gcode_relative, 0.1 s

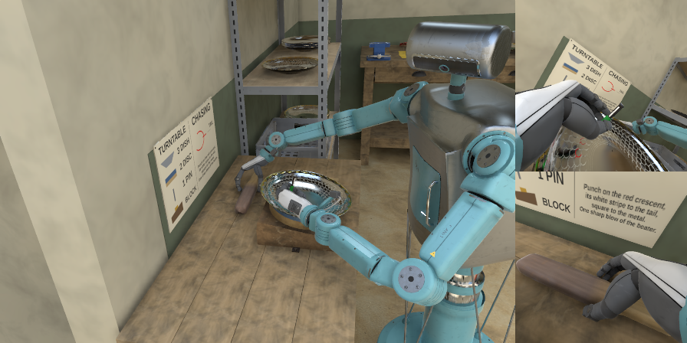R 653 -436 20, 12 47 -88, 97 -25 0, 63, tips 15 8 124, 24 85 126, 6 86 126. L 510 -116 185, -7 -99 -15, -95 11 -30, 6, tips 14 -34 123, 23 -55 125, 5 -55 124. Base. Camera 589 1011 811, 2 -90 -44, -100 1 -6

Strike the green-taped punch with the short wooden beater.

T1 G91 G1 X0.0 Y0.0 Z0.0 A0.0 B0.0 C0.0 S62.0
T2 G91 G1 X0.0 Y0.0 Z0.0 A0.0 B0.0 C0.0 S0.0
